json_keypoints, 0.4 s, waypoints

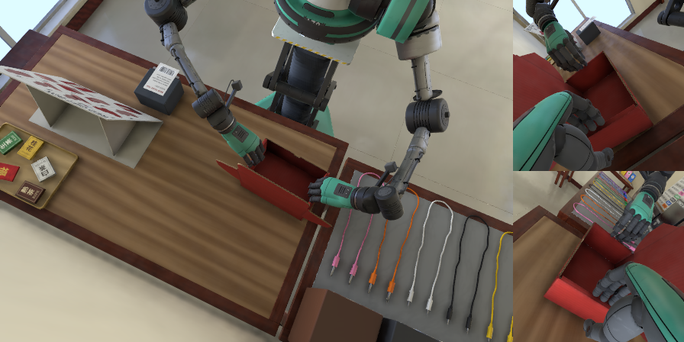R 476 -31 96, 0 8 -100, 14 99 8, 35, tips 15 22 124, 21 72 125, 4 72 125, -12 72 121, -28 75 109. L 505 228 96, -1 -9 -100, 7 99 -9, 34, tips 15 -22 124, 21 -72 126, 4 -71 124, -12 -72 121, -28 -74 109. Base. Camera 822 120 975, -32 -11 -94, -42 91 3
{"right": {"points": [475.5, -41.3, 215.2, 472.1, -58.4, 93.3, 479.9, -4.2, 97.9], "thumb": [15.1, 21.9, 123.9], "index": [20.6, 71.8, 125.1], "middle": [4.1, 71.8, 125.1], "ring": [-12.2, 71.7, 121.4], "little": [-27.8, 74.5, 109.2]}, "left": {"points": [505.4, 238.9, 215.8, 506.4, 255.1, 93.8, 502.7, 201.1, 98.7], "thumb": [15.2, -22.1, 123.9], "index": [21.1, -71.6, 125.6], "middle": [3.6, -71.4, 124.3], "ring": [-12.2, -72.0, 121.2], "little": [-27.5, -74.3, 109.3]}, "base": [0.0, 0.0, 0.000]}

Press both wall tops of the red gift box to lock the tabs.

{"right": {"points": [475.3, -42.5, 201.9, 471.7, -59.8, 80.0, 479.5, -5.4, 84.6], "thumb": [15.2, 21.4, 123.7], "index": [20.6, 71.7, 125.1], "middle": [4.1, 71.5, 125.4], "ring": [-12.2, 71.8, 121.4], "little": [-27.8, 74.6, 109.2]}, "left": {"points": [504.5, 239.1, 202.8, 505.5, 255.9, 80.8, 501.8, 201.6, 85.6], "thumb": [15.3, -22.2, 123.9], "index": [21.1, -72.2, 125.1], "middle": [3.5, -71.9, 124.9], "ring": [-12.2, -72.0, 121.1], "little": [-27.6, -74.5, 109.3]}}
